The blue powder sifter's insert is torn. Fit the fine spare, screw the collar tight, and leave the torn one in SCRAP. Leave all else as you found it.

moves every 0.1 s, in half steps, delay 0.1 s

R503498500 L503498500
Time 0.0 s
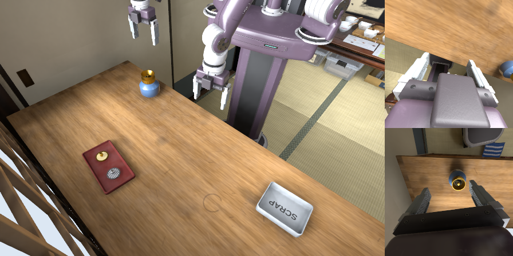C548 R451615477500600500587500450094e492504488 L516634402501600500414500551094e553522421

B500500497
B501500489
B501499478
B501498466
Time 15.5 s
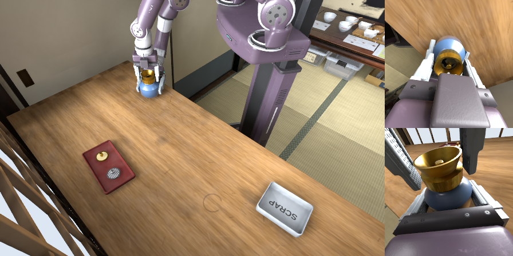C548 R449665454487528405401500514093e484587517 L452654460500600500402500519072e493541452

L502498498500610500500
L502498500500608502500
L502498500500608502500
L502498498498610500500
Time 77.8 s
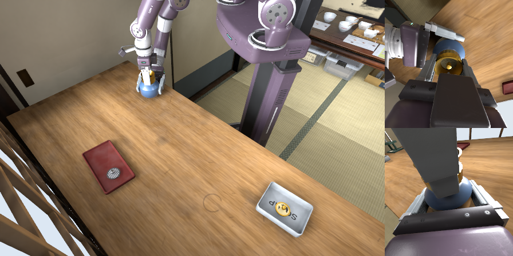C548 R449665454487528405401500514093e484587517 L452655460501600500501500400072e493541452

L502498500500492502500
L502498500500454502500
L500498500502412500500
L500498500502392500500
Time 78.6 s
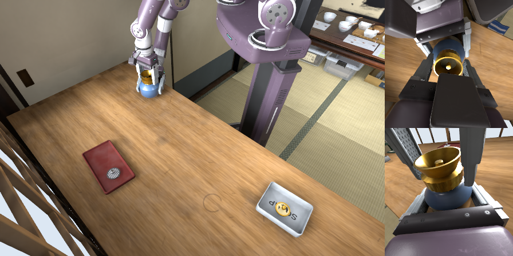C548 R449665454487528405401500514093e484587517 L452654460500600500593500463072e493541452

L502498500502390500500
L502498500502390500500
L502500498500388500500
L502500498500388500500
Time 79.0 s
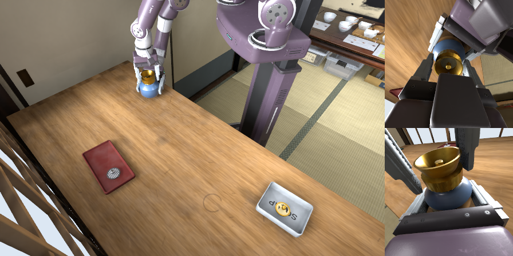C548 R449665454487528405401500514093e484587517 L452655460500600500590500544072e493541452

L502498500502390500500
L502498500502390500500
L502498500500388500500
L502498500500388500500
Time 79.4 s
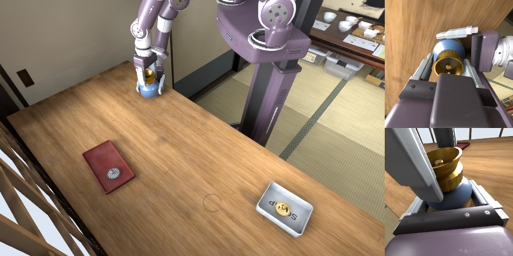C548 R449665454487528405401500514093e484587517 L452655460500600500528500596072e493541452

L502498500502388500500
L502498498502388500500
L502498498502390500500
L502498500502390500500
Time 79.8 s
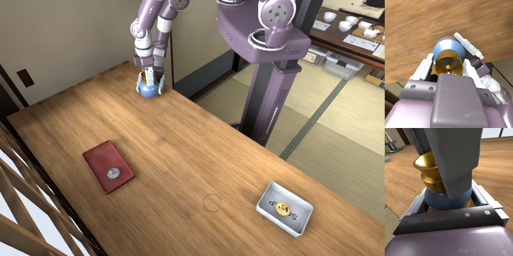C548 R449665454487528405401500514093e484587517 L452655460500600500448500585072e493541452

L502498500500388500500
L502498500500388500500
L504498500502396500500
L504498500502436500500
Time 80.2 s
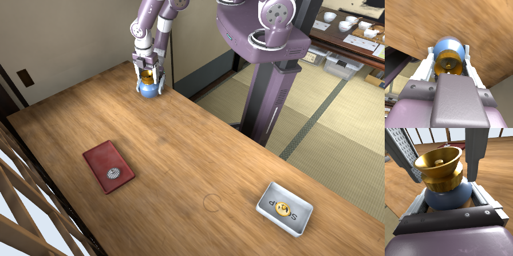C548 R449665454487528405401500514093e484587517 L452654460500600500402500520072e493541452

L502498498500478500500
hold
L502498500500500500460
L502500500500500500460
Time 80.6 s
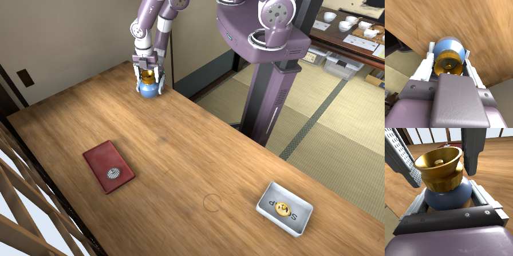C548 R449665454487528405401500514093e484587517 L452654460500600500400500510060e493541452

L502500500500500500460
L502500500500500500490
L502500500500508500490
L502500500500546502490
L502500500500586502500
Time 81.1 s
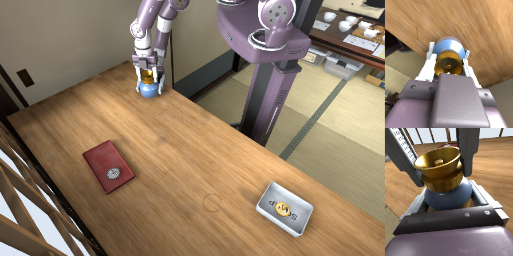C548 R449665454487528405401500514093e484587517 L452654460500600500401500516059e493541452

L502500500498606500500
L502500500498610500500
L504500500500610500500
L504500498500608502500
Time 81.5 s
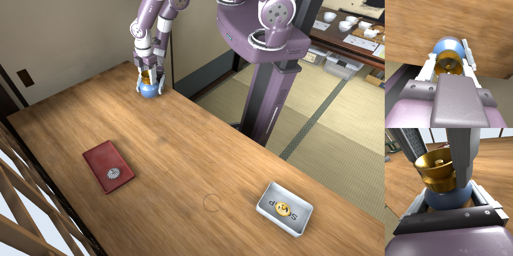C548 R449665454487528405401500514093e484587517 L452655460500600500441500581059e493541452

L504500498498608502500
L502500498498610500500
L502500498498610500500
L502500498498608502500
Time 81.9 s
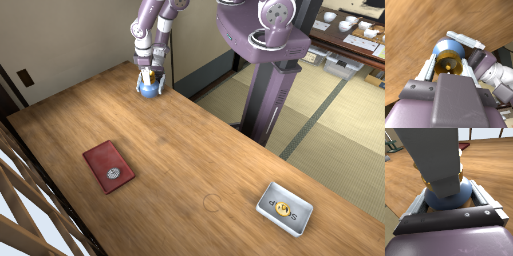C548 R449665454487528405401500514093e484587517 L452655460501600500519500598059e493542452

L504500498498608502500
L502500498498608502500
L502500498498610500500
L502500498498610502500
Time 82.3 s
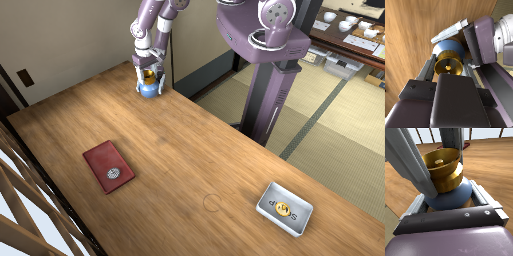C548 R449665454487528405401500514093e484587517 L452655460500600500584499554059e493542452

L502500498500608502500
L502500498500608502500
L502500498498610502500
L502500498498610502500
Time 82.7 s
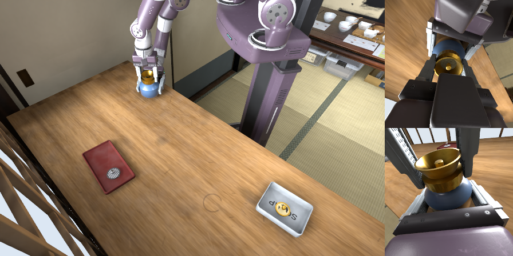C548 R449665454487528405401500514093e484587517 L452655460501600500597499475059e493542452

L502500498500608502500
L502500498500602502500
L500500498500566502500
hold
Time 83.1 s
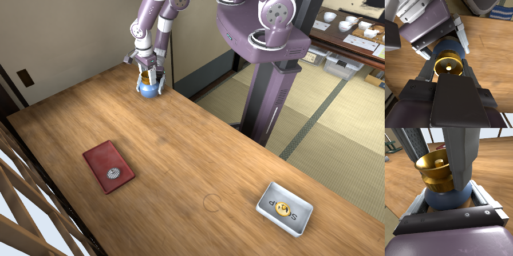C548 R449665455485528405401500516092e484587517 L452655460501600500555499416060e493542452

L500498500500508500500
hold
hold
L502498500500516502500
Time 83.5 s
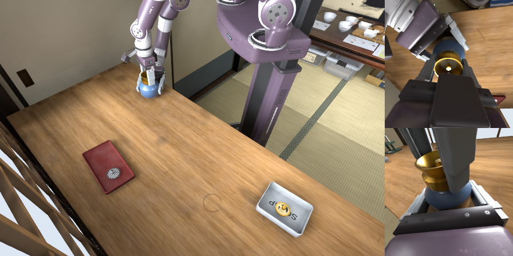C548 R449665455485528405401500516092e484587517 L452655460500600500551500414060e493542452

L502498500500528502500
L502498500500522500500
hold
hold
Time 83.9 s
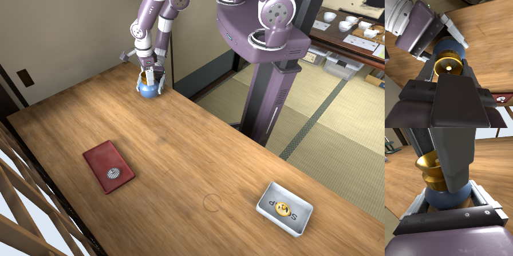C548 R449665455484528405401500517092e485586517 L451655460500600500542500409060e493542452

L504498500500520500500
L504498500500532500500
L504500502500526500500
hold
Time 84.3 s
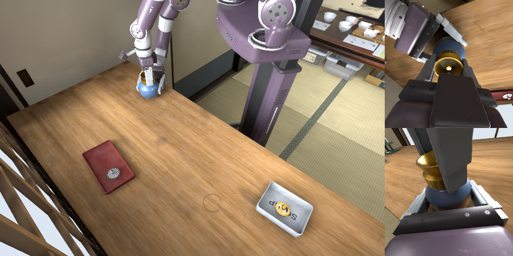C548 R449665455483528405402500518091e485586517 L451655459500600500532500405060e493542452

hold
L504500502
L504500502500510500500
L504500502500520500500
L504500502500530500500
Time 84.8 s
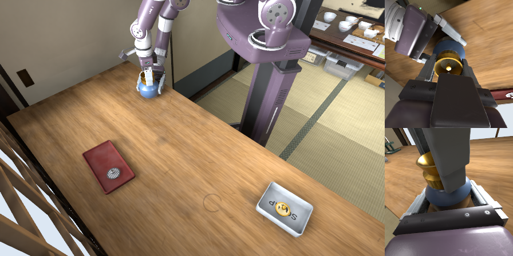C548 R449665455483528405402500517091e485586517 L451655460500600500529500404060e493542452

L504500502500526500500
R505498490500490500490
R505500488500494500490
R505500488502494500490
